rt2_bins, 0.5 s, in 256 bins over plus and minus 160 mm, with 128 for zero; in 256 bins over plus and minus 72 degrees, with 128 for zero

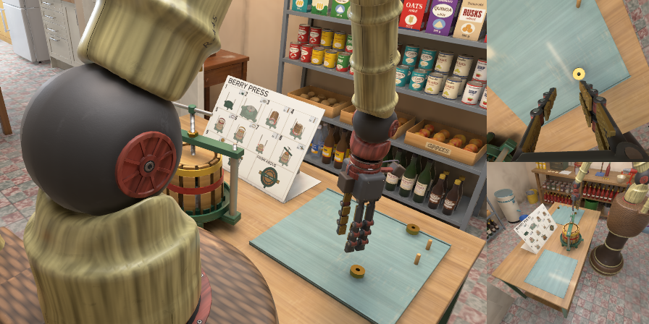R 585 -65 108, -1 1 -100, -61 -79 0, 48. Base. Camera -144 -268 678, 72 50 -48, 59 -81 4

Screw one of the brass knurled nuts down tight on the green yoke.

0 130 101 103 128 128 130 162 128 128 128
